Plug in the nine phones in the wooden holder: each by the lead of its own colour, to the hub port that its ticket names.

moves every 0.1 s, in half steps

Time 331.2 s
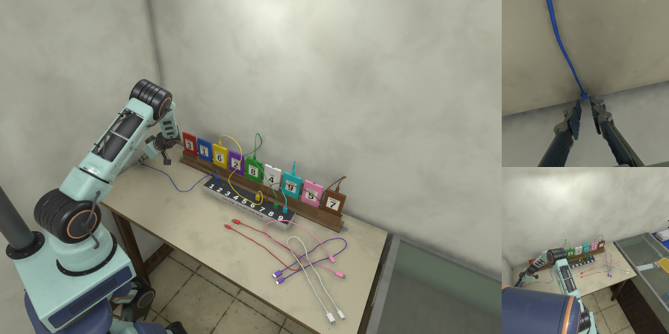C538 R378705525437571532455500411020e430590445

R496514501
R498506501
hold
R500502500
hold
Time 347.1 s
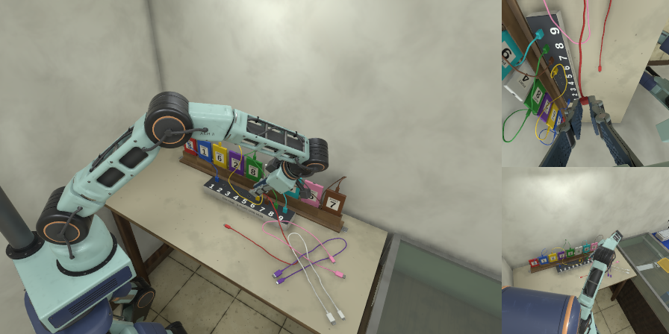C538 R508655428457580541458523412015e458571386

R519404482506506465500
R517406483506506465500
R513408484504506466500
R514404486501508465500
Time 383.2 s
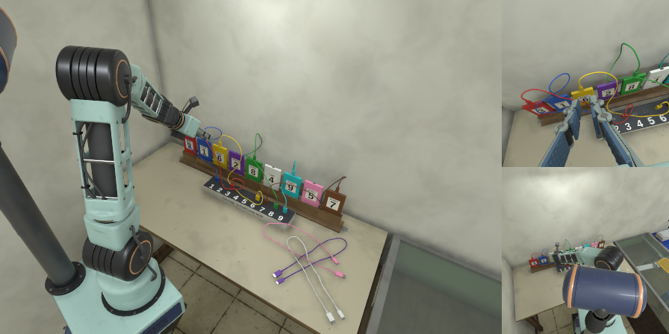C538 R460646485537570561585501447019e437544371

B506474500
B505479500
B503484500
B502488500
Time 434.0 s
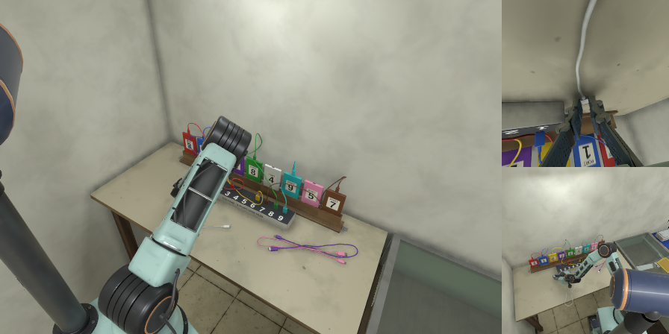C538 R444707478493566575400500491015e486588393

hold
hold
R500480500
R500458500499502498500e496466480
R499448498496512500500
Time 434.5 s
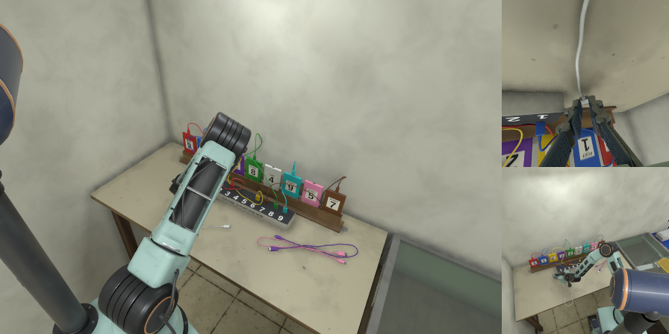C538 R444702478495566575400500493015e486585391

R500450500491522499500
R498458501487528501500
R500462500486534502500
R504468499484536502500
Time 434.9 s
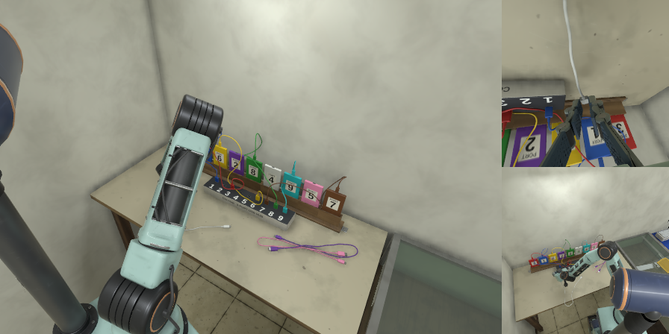C538 R444693478510573568401500515015e472573388

R504472499484536502500
R506476500484536504500
R507480497485538506500
R509482496486538508500
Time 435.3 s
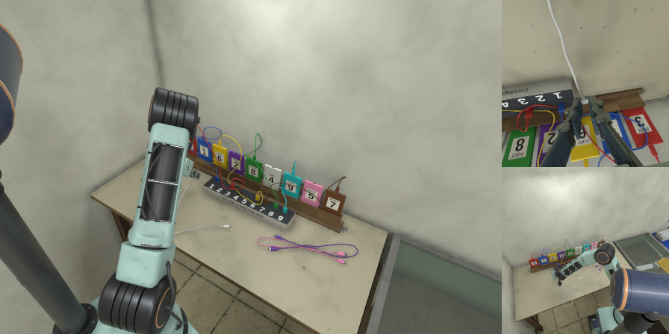C538 R445687478525580555409500541015e460568386

R509484496488536507500
R512486497488536507500
R512486497487536510500
R512486497487536512500
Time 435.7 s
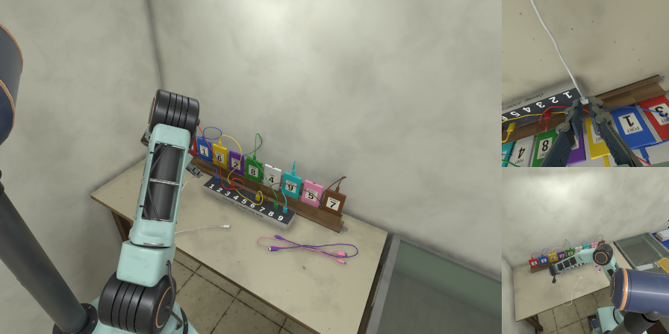C538 R448683478532586539423500564015e460570388

R514490498489536511500
R514490498491534510500e512522519
R514490498491536510500
R514490498492536512500
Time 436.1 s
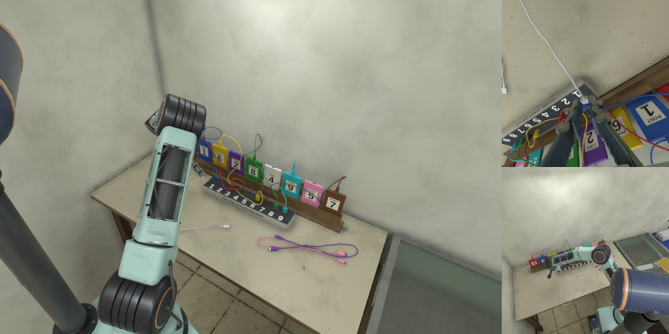C538 R451681478534591523443500582015e462574392

R514492498493534514500
R516492498493536514500
R518494497494536513500
R516496498494534513500
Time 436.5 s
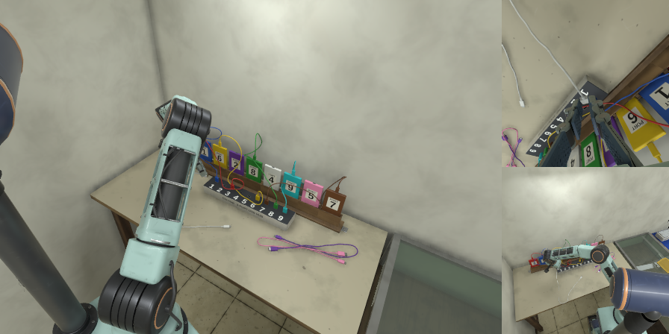C538 R454679477529595510467500595015e464578394

R516496498497534514500
R518496497497536514500
R518494497497536514500
R518496497500536515500
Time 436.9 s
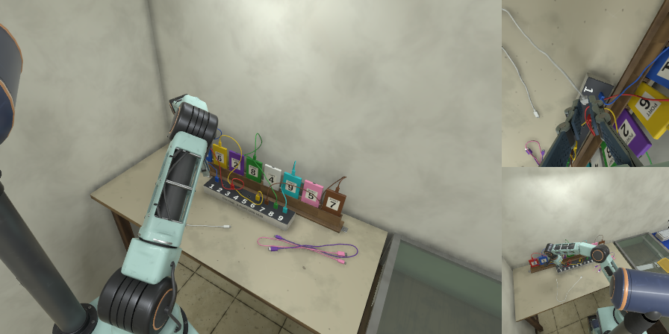C538 R458678477519598501494500600015e468581396

R517498495502534514500
R517496495502534514500
R518496497502536514500
R518498497502536514500
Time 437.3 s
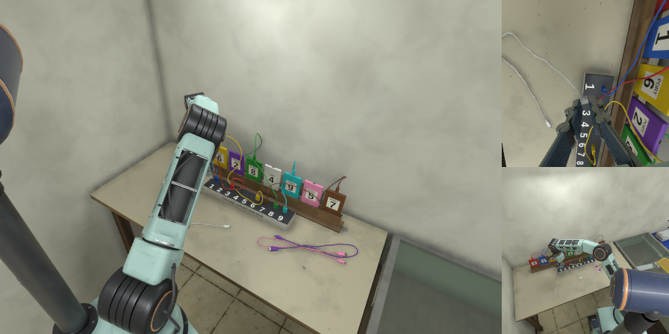C538 R462678476509600498521500598015e473582395

R517498495504534516500
R517496493506534515500
R519496493506536515500
R517498493505536513500
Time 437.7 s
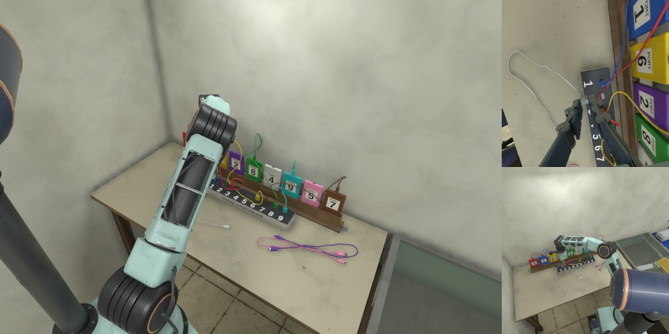C538 R465677475497600502546500589015e478580391

R517498493507534512500
R517498493509534511500
R517498493509536511500
R517498493509536511500
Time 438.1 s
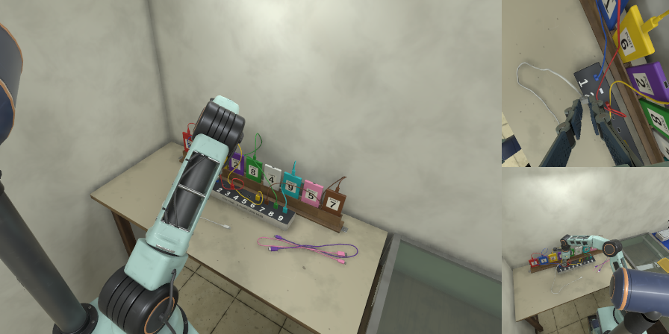C538 R469677473490599509568500573015e483576386

R517498493511536511500
R517496493513536510500
R516496491513534510500
R516498491512534508500
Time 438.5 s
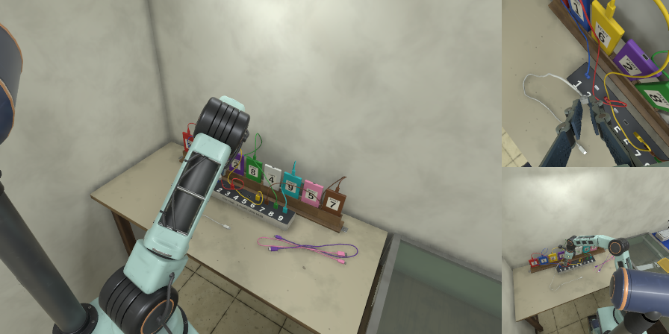C538 R473676472487597522585500552015e485570379

R516498491511534506500
R514498492513536506500
R516498491513536506500
R516498491515534505500
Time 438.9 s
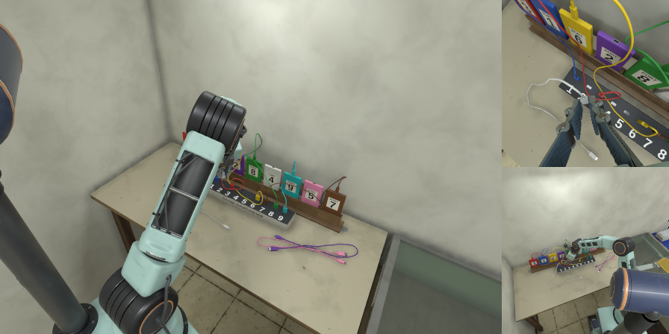C538 R476676470490593534596500528015e484564372

R514500492514534503500
R516500491514536503500
R514498492513534501500
R516500491513534499500
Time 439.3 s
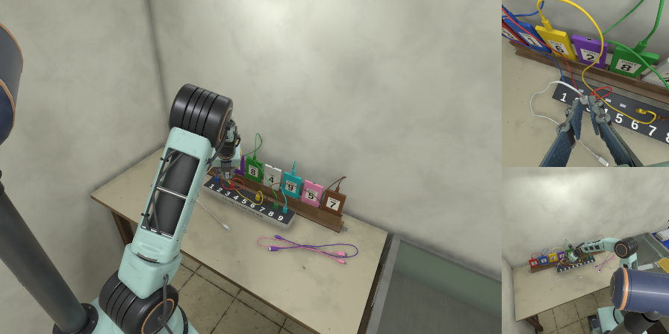C538 R480676468499589546600501501015e478558368

R516502491514536498500
R517504493514536498500
R517506493514534497500
R519510493513534495500
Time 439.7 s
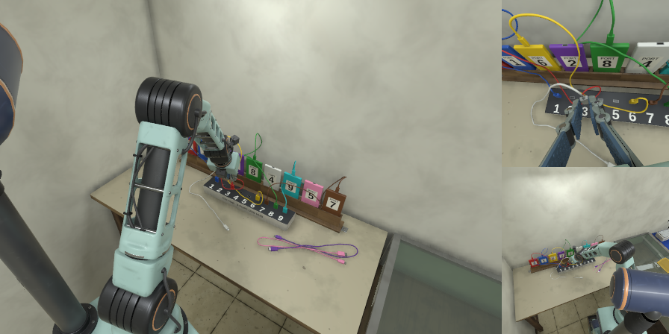C538 R484677467513583554597501475015e464555369

R519510494513536495500
R520516496513536495500
R523524497512534493500
R524536501509526494500
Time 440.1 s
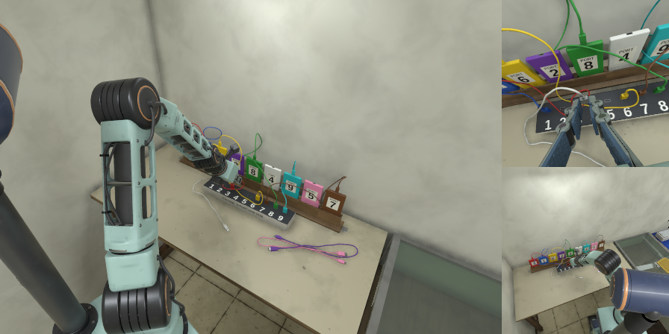C538 R488681466530577556588501452015e443558376

R522546506505516496500
R514548507
R507540506
R503522501500500500500
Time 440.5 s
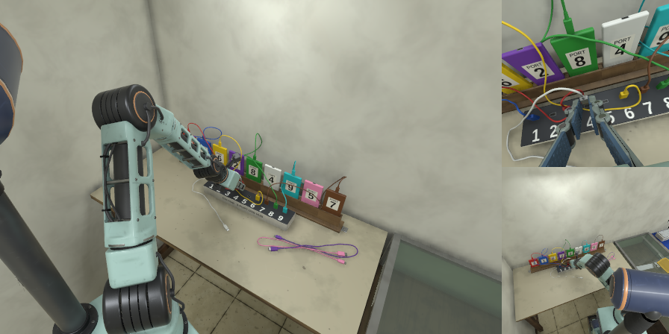C538 R491690467533576555585501448015e438566384

hold
hold
hold
R503502507502502499500
R505502513504502499500
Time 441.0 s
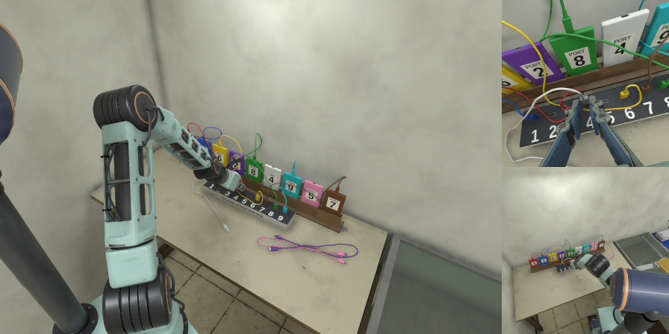C538 R491690468534576556585501447015e438567385

R504508511
R502512506502500499500
R500512500
R497506499
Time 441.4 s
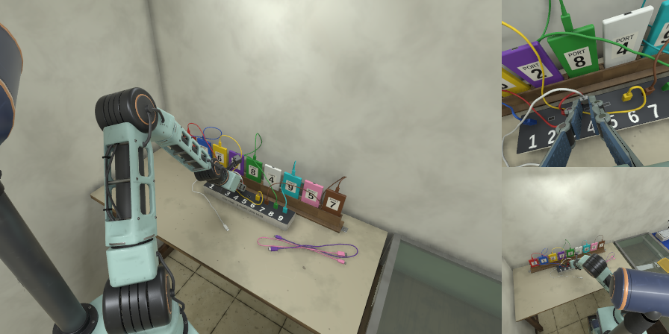C538 R492692469535575557585501447015e437569387

R495502493
R494502490
R491500489
R491500489
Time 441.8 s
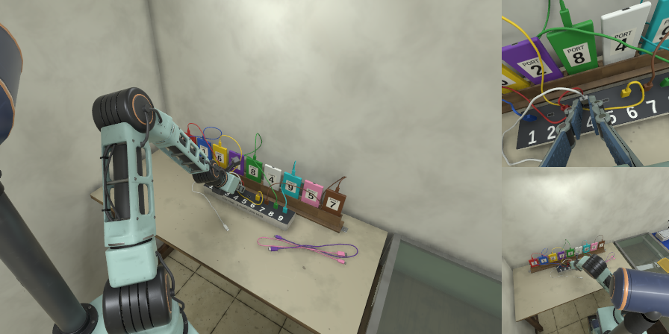C538 R491692467535575557585501447015e436569387

R494500491
hold
R501500502
R504500505
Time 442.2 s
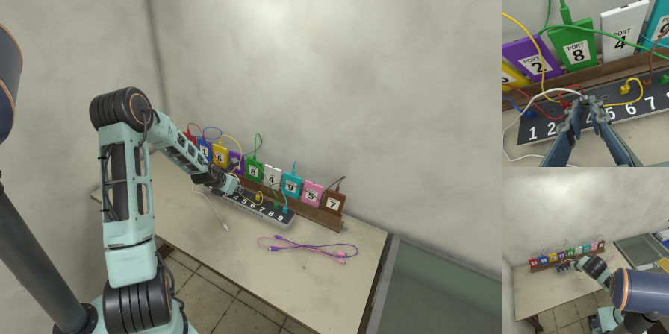C538 R490692466535575557585501447015e435568386

R504502505
hold
R501508504
R501512504
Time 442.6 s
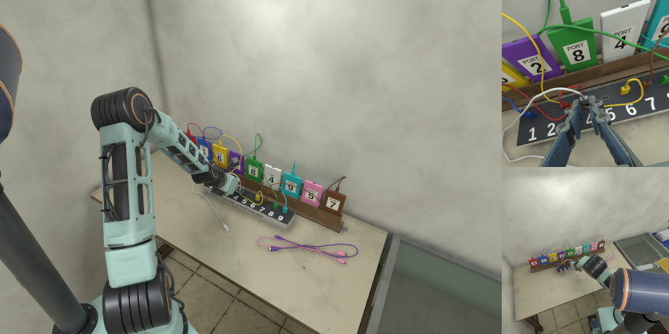C538 R490693466534575557585501447015e436569387

hold
R501508502
hold
hold
R501514502
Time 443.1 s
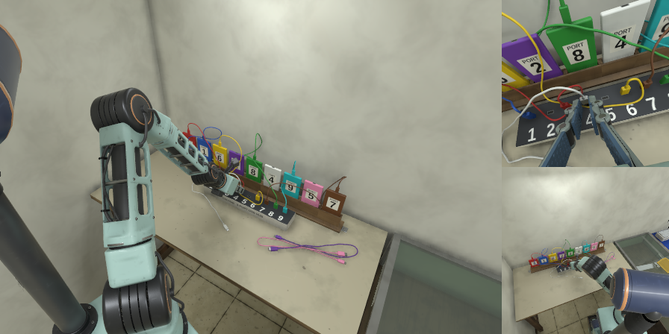C538 R490693467535574557585501447015e435569387

R503522503
R503526501
R500530500
R500526500
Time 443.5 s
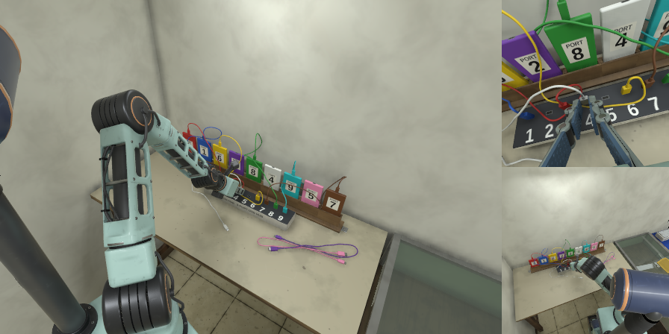C538 R491695467535573559585501447015e435571389

R500526500
hold
R500524500
R500516500
R500508500
